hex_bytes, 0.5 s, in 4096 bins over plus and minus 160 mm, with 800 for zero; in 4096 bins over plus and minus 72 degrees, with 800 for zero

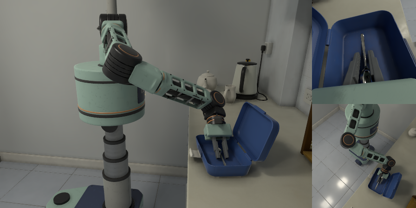R 224 422 665, 3 63 -78, -100 0 -4, 18. Camera 431, 0 32 95, 100 0 0

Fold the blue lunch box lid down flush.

87977E45C85580F7B8865
